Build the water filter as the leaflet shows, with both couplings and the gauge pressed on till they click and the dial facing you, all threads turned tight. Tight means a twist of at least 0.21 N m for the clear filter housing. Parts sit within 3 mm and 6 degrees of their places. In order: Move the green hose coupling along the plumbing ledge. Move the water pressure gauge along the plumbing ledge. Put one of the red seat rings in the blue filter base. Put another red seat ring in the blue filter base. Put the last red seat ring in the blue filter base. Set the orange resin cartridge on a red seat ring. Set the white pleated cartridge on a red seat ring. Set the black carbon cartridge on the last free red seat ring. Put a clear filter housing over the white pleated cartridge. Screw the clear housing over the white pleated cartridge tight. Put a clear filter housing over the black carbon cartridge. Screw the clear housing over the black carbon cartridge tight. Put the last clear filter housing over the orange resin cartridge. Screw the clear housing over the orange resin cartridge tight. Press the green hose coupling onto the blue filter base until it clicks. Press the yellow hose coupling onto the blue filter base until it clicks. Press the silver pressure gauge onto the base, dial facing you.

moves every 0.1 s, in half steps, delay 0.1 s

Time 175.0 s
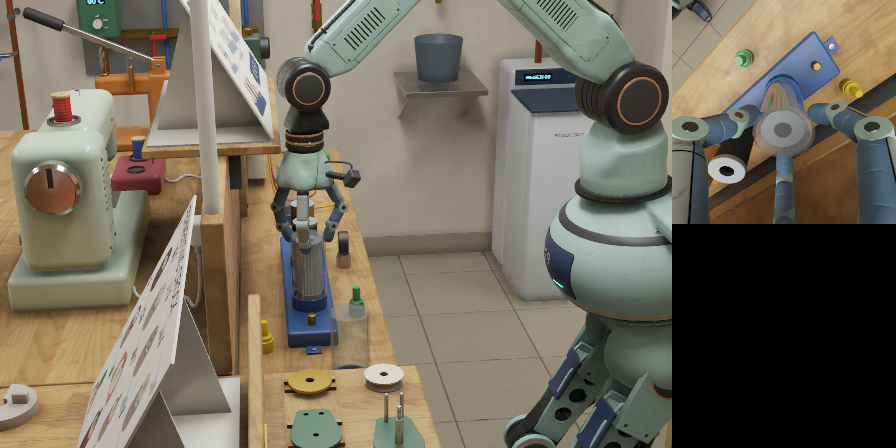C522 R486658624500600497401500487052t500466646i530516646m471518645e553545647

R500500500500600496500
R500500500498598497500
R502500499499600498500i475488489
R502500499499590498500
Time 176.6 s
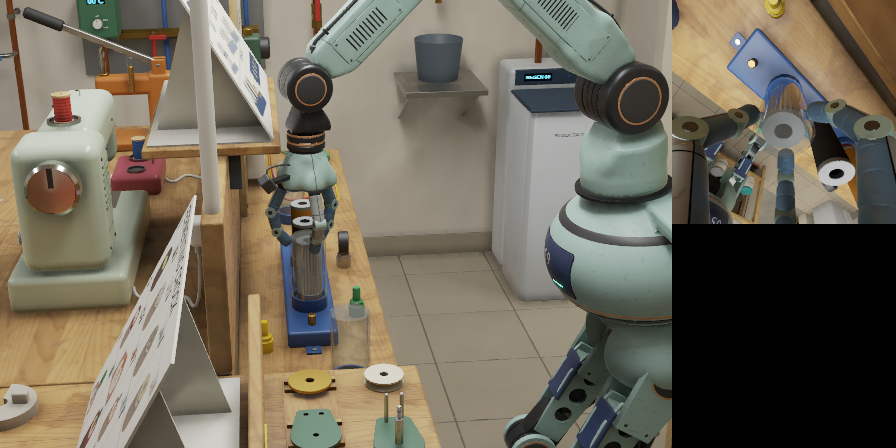C522 R486658624500600497470502595052t500466646i531514646m473518645e553544646

R499500498500512500500
R499500498500512500500
R500500500500498500500i471494489m516481492
hold
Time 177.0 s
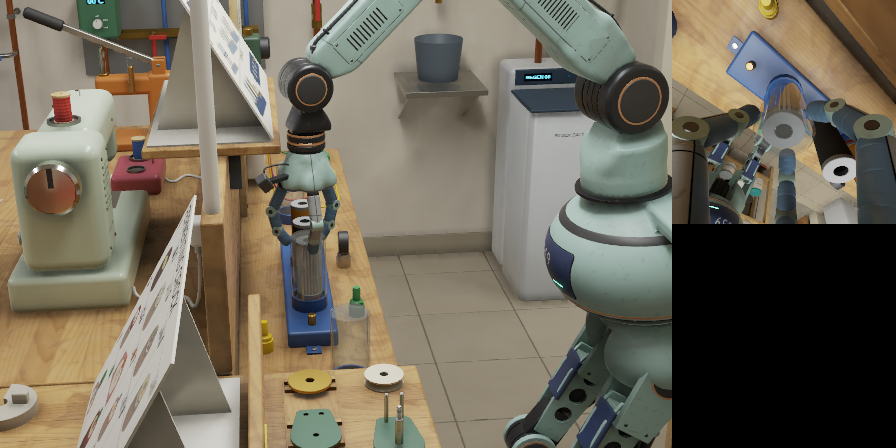C522 R486658624500600498471502596052t500466646i531514646m472519645e553545646

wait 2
Rt501518494i471494489m516480492
Rt501512496i482493494m512489495
Rt500503499i495499499m503497499
Rt500498500i501501500m499501500
Rt500497500i503502500m497501500
Rt500494500i505504500m495502500
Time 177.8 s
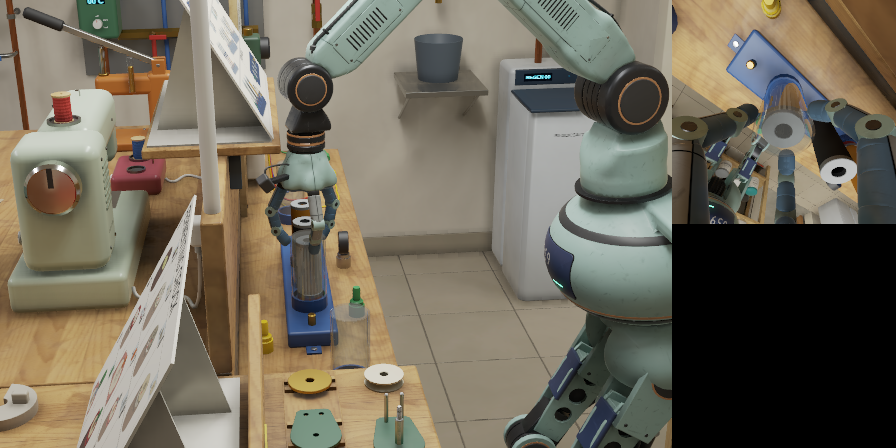C522 R486658624500600498472502596057t500463646i534515646m470520646e553544646

Rt500494500i504506500m493502500
Rm495501501
Ri501503501
R500498500500496500500t500500501
